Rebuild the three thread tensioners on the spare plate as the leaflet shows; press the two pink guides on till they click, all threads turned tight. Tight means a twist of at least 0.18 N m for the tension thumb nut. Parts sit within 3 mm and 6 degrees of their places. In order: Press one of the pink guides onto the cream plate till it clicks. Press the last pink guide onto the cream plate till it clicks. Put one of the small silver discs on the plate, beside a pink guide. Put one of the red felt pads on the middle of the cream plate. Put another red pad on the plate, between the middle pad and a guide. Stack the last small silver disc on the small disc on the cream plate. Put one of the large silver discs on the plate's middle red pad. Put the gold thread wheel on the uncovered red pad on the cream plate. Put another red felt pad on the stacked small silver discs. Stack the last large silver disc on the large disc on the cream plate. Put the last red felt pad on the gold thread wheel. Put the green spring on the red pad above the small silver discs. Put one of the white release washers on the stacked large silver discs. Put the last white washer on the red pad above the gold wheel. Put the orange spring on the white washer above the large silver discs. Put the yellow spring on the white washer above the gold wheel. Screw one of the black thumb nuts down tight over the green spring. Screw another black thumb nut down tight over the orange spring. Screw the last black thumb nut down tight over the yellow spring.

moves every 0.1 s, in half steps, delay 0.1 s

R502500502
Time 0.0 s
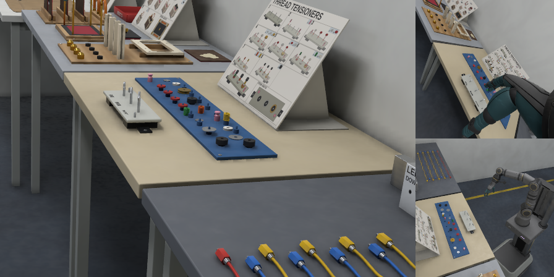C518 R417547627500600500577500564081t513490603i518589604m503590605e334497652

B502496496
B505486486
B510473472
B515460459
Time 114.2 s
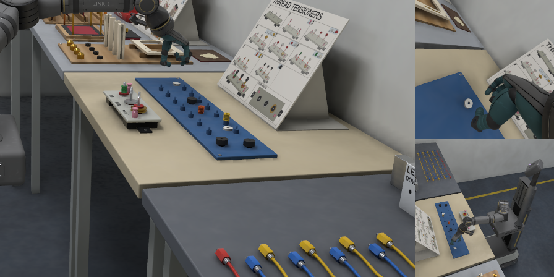C518 R488601722503600501583497555019t513517590i514561592m505536562e392562678

hold
hold
R501500497
hold
hold
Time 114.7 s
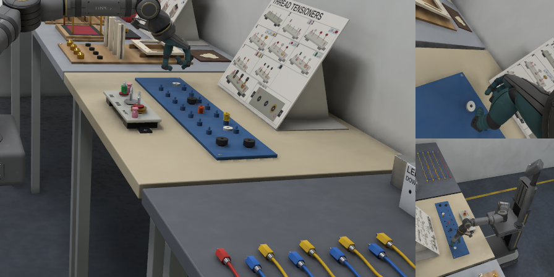C518 R489604723504600502583496556019t513517590i514561592m505536562e393564679

R501514497
R502528499
R502546499
R504552498
R502544499
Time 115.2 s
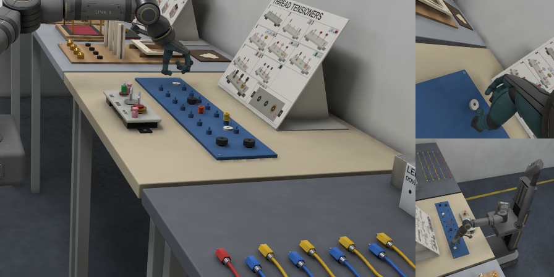C518 R489608723504600502583496556019t513517590i514561592m505536562e393565679

R502528499t501503500i500497500
R502512499t501505500i500495500
R501506497
Ri500495500
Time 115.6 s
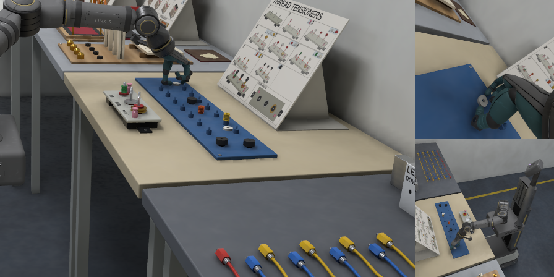C518 R489614723504600502583496556015t514519590i514558592m505536562e393567680

Rt500502500i501495500
Rt500502500i501495500
Rt500503500i500495500
Rt500501500i500498499
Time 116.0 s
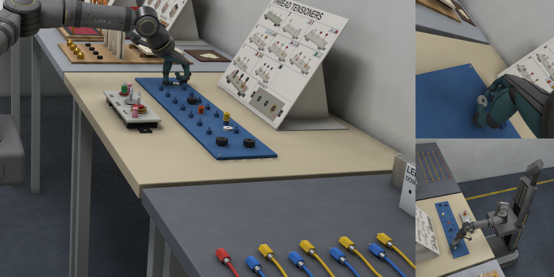C518 R489614723504600502583496556010t514522590i515553592m505536562e393567680

Rt501504498i501495497m500500498
Rt501508497i502492496m501500497
Rt501508497i502492496
Rt501510497i502490496m500500497
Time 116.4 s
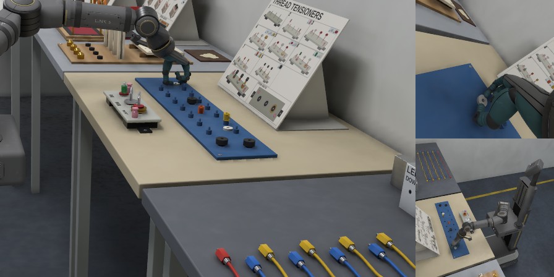C518 R489614723504600502583496556008t514524590i515552591m505536560e393567680

hold
R502496499t501509496m500500497
R501486497
R498466492502502499500
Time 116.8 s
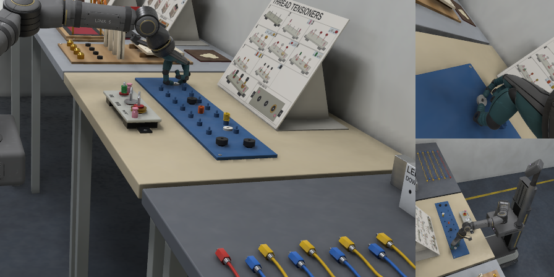C518 R489614723504600502583496556008t514524590i517552592m505536557e393567680

R494448478502504499500i500490495m500500498
R483442448500506500500e468468494
R475448414500508500500e454460492
R467462392500508500500m500501498e443454488
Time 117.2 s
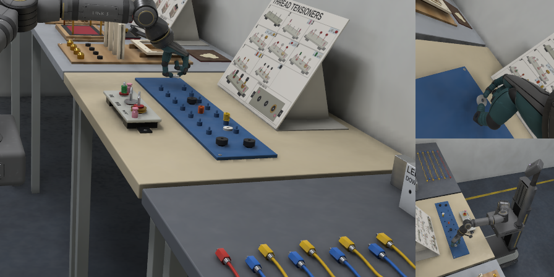C518 R488607720504600502584495554008t514524591i515552592m505536555e390563679

R462474383501508502500e443454484
R461482379499508503500
R461484376498510501500
R461486376498510501500
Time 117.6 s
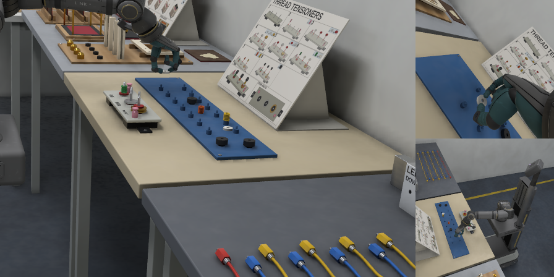C518 R481601700504600503587495550008t514524591i515552592m505537553e380555676

R461486376498510501500
R462486378499508503500e468472476
R462486378498508501500e472478478
R462488378498510501500e478482482
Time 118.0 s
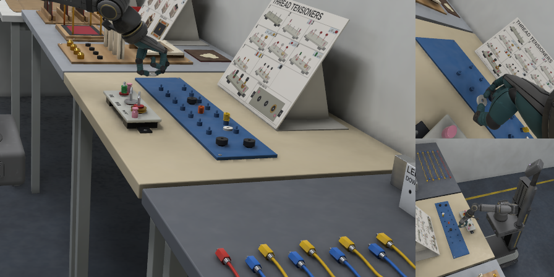C518 R474598677504600503589495544008t514524591i515552592m505537553e372548671

R463490380498510501500e482482482
R469496397499508503500e491486487
R475502423499506503500
R486508453
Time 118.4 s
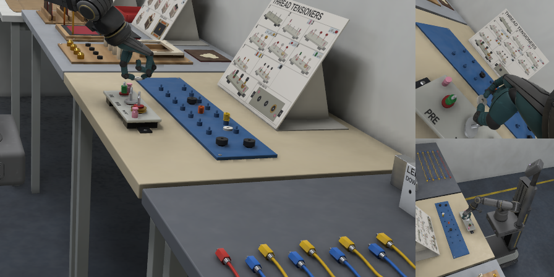C518 R467597656504600503592495539008t514524591i515552592m505537553e369544668

R494510474498502501500
hold
hold
hold
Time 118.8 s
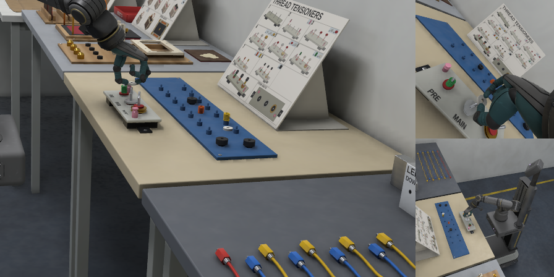C518 R465598650504600502592496538008t514524591i515552592m505537553e369543667

R502504499
R501508497
R501514497
R501520497
R502526499
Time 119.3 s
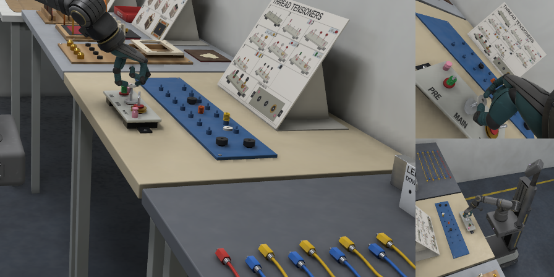C518 R465600650504600502592496538008t514524591i515552592m505537553e369543667

R502530499e505500502
R502532499e508502503
R501530497
R502522499
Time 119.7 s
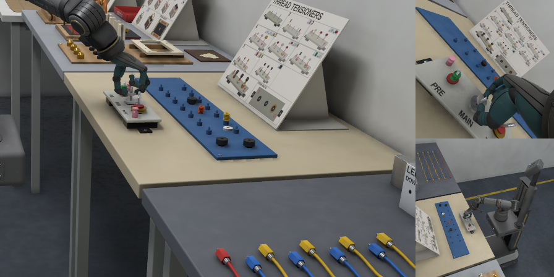C518 R465606650504600502592496538008t514524591i515552592m505537553e370543667

hold
R502504499
hold
hold
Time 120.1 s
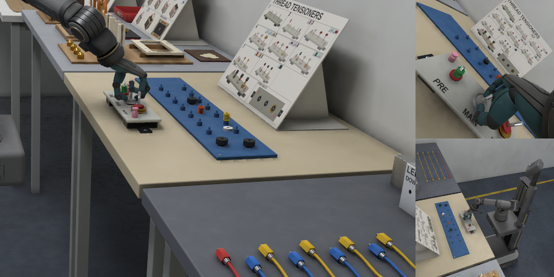C518 R465608650504600502592496538008t514524591i515552592m505537553e371543666

Rt501505498i501495498
R502500499500502500500t500501500i500499500
Rt500499500i500501500
R502498499500500500500t500498500i500502500
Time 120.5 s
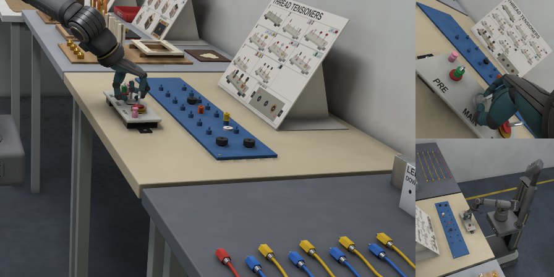C518 R465608650504600502593496538008t515524591i515552592m505537553e371543666

R501492497t500497500i500502499
R501482497t500499500i500499500
R500464500t499495500i499506500m500500502
R508448498i499507500m500500505
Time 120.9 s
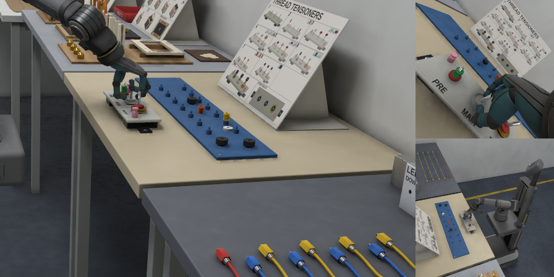C518 R465606649504600502593496537012t515521591i515554592m505537553e370543666

R539444485500504500500m500499506e530492498
R576456469500508500500t500499500m500499506e572484492
R605474460500510500500m500500504e600480482
R614490455500512500500m500500503e612484474
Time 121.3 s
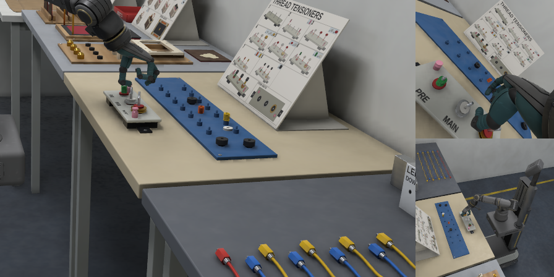C518 R471597647504600501593496536019t514517591i514561592m505536559e375541666

R617496453502512499500e614496473
R619500452501512497500e614510473
R620500454501512497500e614524473
R620500454499512498500e610536470
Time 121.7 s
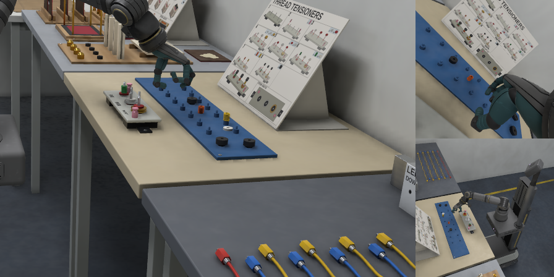C518 R492596639503600501596496529019t514517591i514561592m505536562e396540661

R618506455499512498500e608546467
R613518458501512497500
R588532466501510497500
R559540475
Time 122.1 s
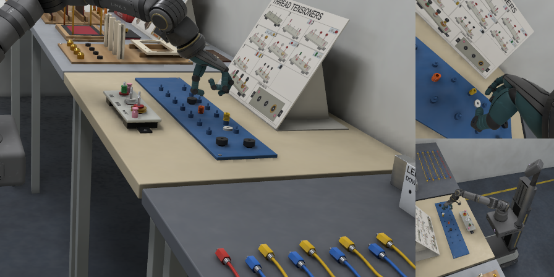C518 R513597631503600500598497522019t514517591i514561592m505536562e416548655

R530536488501504497500
R513524496
R504512500
hold
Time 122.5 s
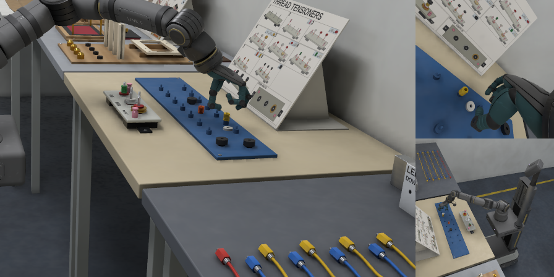C518 R521603628504600501598496518019t514517591i514561592m505536562e423553652

hold
hold
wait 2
R501514497
R501528497
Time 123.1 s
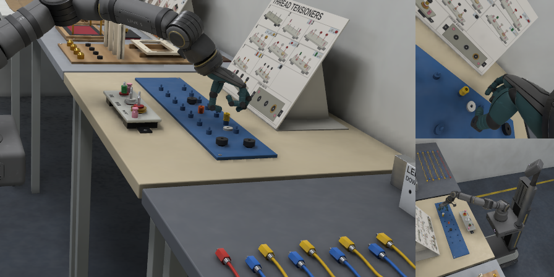C518 R521604628504600501598495518019t514517591i514561592m505536562e423553652

R501546497
R502550499
R502542499
R500528500t500503500i500497500
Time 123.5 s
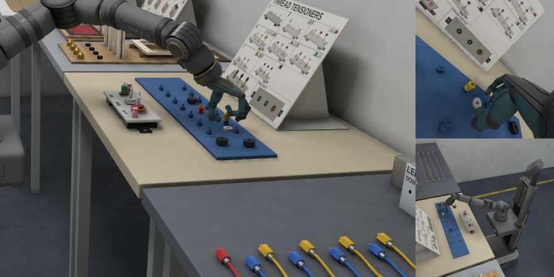C518 R521611628504600501598495518019t514517591i514561592m505536562e424555653

R500514500t501505500i501495500
R500508500i501495500
Rt500503500i500495500
Rt500502500i500495500
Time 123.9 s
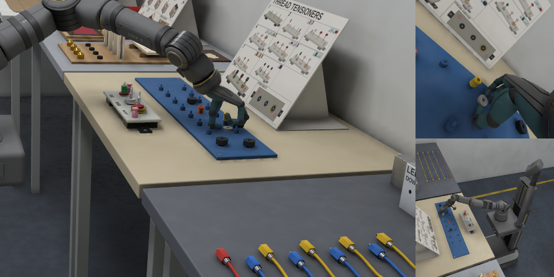C518 R521614628505600501598495518013t514521591i515557592m505536562e425556653

Rt500502500i500495500
Rt500503500
Rt500502499i500497498
Rt500505498i501494497m500500498
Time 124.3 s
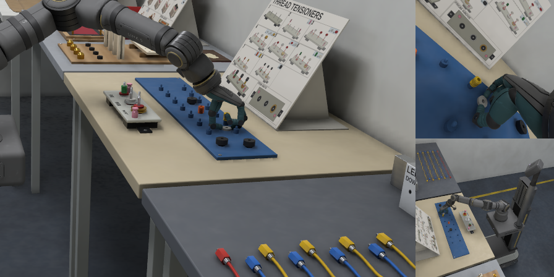C518 R521614628505600501598495518010t514522590i515553592m505536562e425556653

Rt501508497i502491495m500500497
hold
Rt501509497i502489495m500500497
R503502501
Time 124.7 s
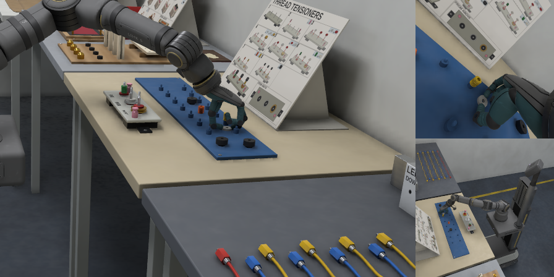C518 R521614628505600501598495518009t515524590i515553592m505536559e425556653

R501496502m500500497
R500486500
R494466501
R485446501500498500500m500500498
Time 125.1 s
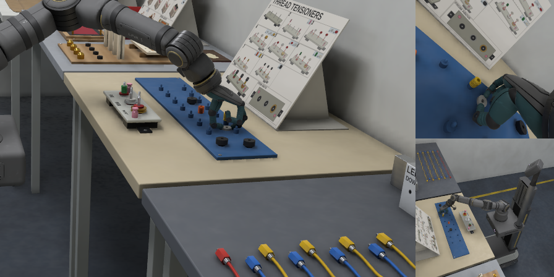C518 R522614628504600501598496518008t515523591i515552592m506537556e424556653

R455436504
R425434506500496500500
R398446510t500510495m500501498
R385462512501496502500e400444527
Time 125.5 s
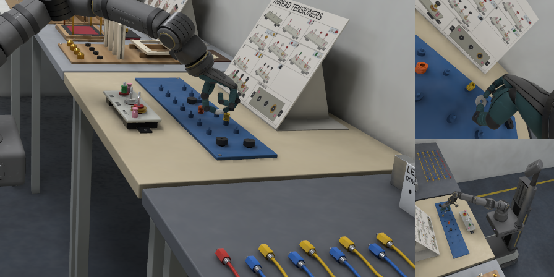C518 R515603629505600501598495519008t515523591i515551592m506537554e417549655

R379474513501496502500e393452523
R376478512499496503500e390462521
R376480512499496503500e387474520
R381482512499496503500e393490523
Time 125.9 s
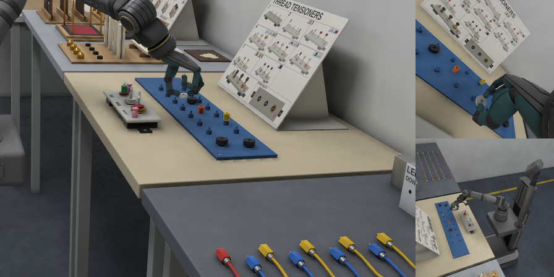C518 R493597631506600501597494522009t515523591i515552592m506538553e398540659

R400488509501496502500e411504524
R423496507
R453504505499498503500
R477508503499498503500
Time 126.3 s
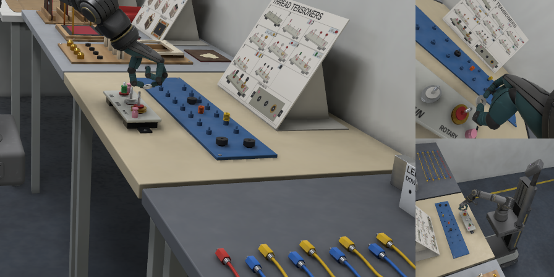C518 R474595633506600501597494524009t515523591i515552592m506538553e381539663

R491508500
hold
R502500499501500502500
R502500499
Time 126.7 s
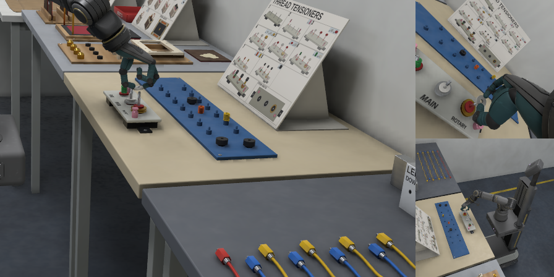C518 R470596633505600501597495525009t515523591i515552592m506538553e378540664

hold
hold
R504502498499500507500
R504504500499500512500
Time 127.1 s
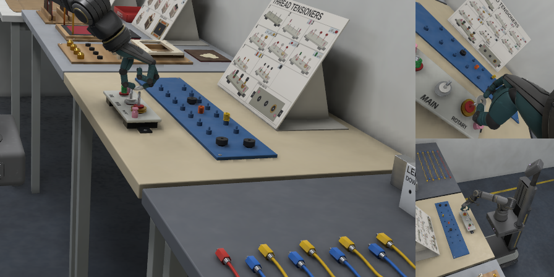C518 R471596633504600501597496524009t515523591i515552592m506538553e378540664

R505504497497500513500
R504504498498500510500
R502508499
R502516499
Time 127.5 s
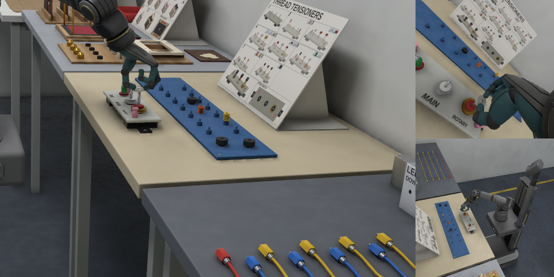C518 R471597633497600500597503524009t515523591i515552592m506538553e381539663

R502524499
R502530499e507502501
R502534499
R502534499
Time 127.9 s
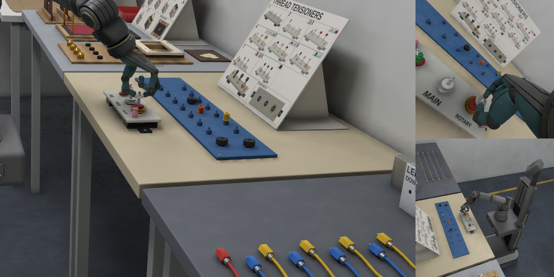C518 R471601633496600500597504525008t515524591i515552592m506538553e382539663

R500524500
hold
hold
hold
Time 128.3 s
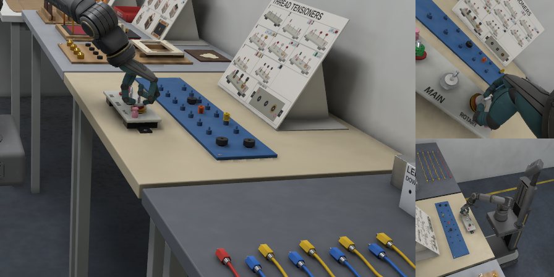C518 R471605633496600500597504524008t515524591i515552592m506538553e383539663

Rt499508497i501493497
R502500499500502500500t500503499i501497499
Rt500499500i500501500
R502498499500500500500t500498500
R502492499t500497500i499502500
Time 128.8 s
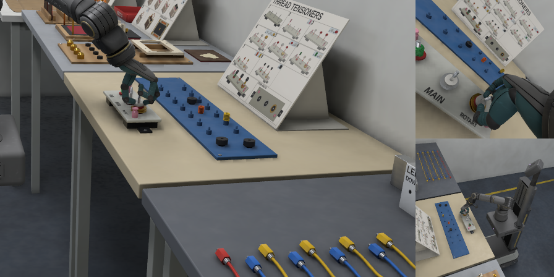C518 R471605633496600500597504524009t515524591i515552592m506538553e383539663

R502482499t500497500i499503500
R499466498t499495500i499508499m500499503
R505452502t500499500i500504500m500500505e495504507
R529448517500498500500i500503500m500500506e511504504
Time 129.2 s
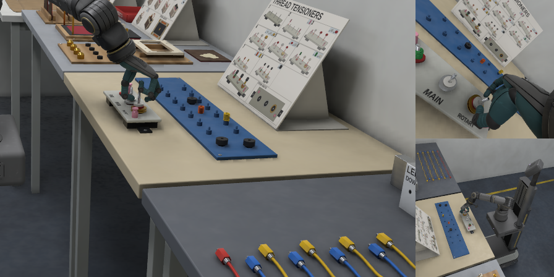C518 R471602633496600500597504524015t514519591i514556592m506537553e382539663

R556454537499496498500m500500505e530504501
R579472552501494497500m500500504e546506498
R590486560m500500503e557510499
R595498562501496497500e563518502
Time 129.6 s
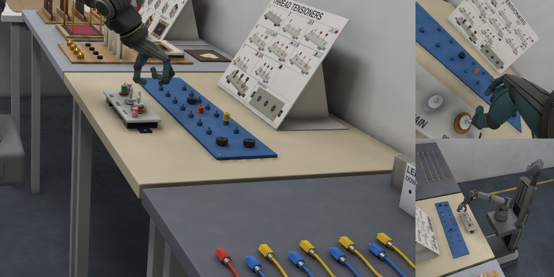C518 R479594639497600500596503526016t514520591i514559592m506537560e386540663

R596502564500496496500e566524503
R594510563500494496500e569532504
R587520560e566538503
R569532546503496496500e553534503
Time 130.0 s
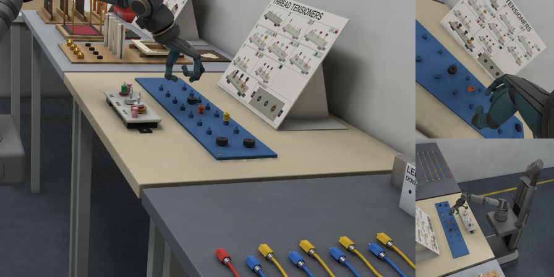C518 R496594651498600499596502529016t514520591i514559592m506537562e399544664

R545540529e536528505
R522534514503498496500
R509524505
hold
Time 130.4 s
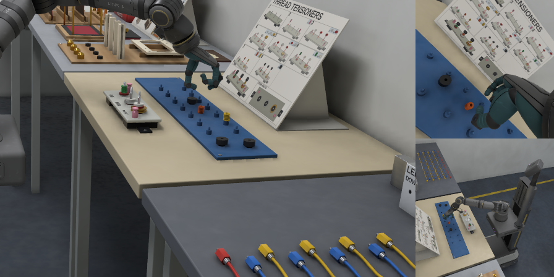C518 R506600657499600500595501531016t514520591i514559592m506537562e406550665

R502504499
hold
hold
R499514498
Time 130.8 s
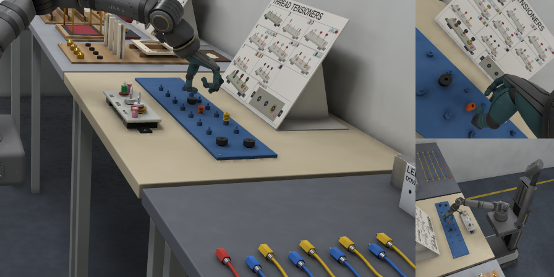C518 R506602657500600500595500531016t514520591i514559592m506537562e407550665

R499530498
R499546498
R499552498
R502542499
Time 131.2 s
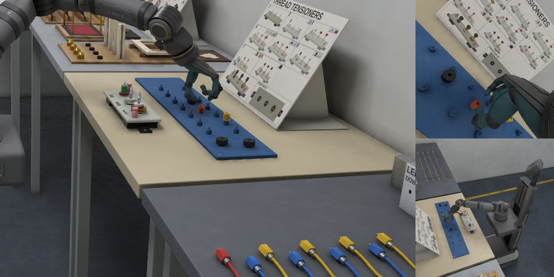C518 R506608657500600500595500531016t514520591i514559592m506537562e407551665

R500530500t500503500i500497500
R502514499t500505500i500495500
R500506500i500495500
Ri501495500
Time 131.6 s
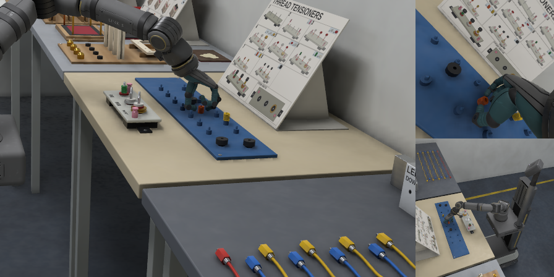C518 R506613657500600500595500531011t514523591i514556592m506537562e408552666

R500500500i501495500
Rt500502500i501495500
Rt500502500i500495500
Rt500499499i500499499
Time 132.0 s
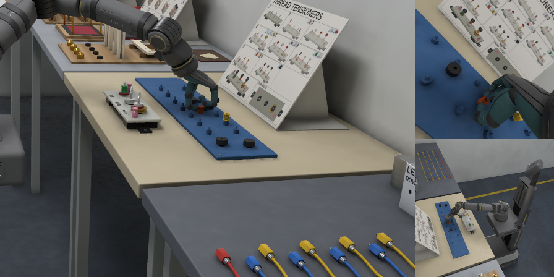C518 R506613658500600500595500531006t514525591i515550592m506537562e408552666

Rt500502498i500497498
Rt501505497i501495497m500500497
Rt501507497i501493497
hold
Rm500500497
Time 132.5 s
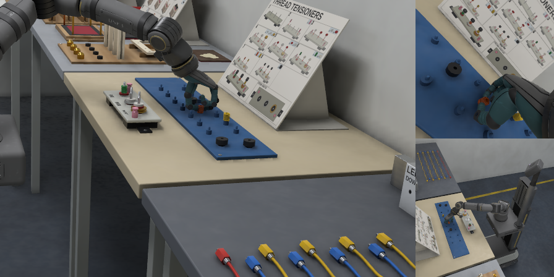C518 R506613658500600500595500531005t515526590i515549592m506537560e408552666

R501492497t500504499i501496498
R499482498m500500497
R492464497
R480450496m500500498
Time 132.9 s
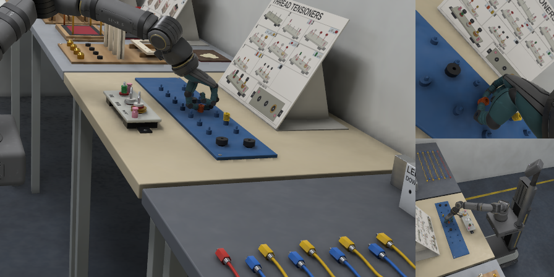C518 R506612657500600500595500531005t515526590i515549592m506537557e408552666

R450442489500502500500
R418442482500504500500
R391454478i501495497m500500499e395458505
R381466476498504501500t501505498i501494497e386470505
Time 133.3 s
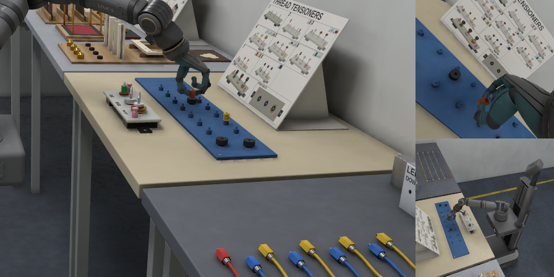C518 R498602656501600500595499530005t514526590i515549592m506537555e399546665

R378474478499504503500t501506498m500501498e384484504
R379480477499504503500t501507497i501493496e386496505
R399488481t501508497i501492496e404506505
R423496484i501491495e428512507
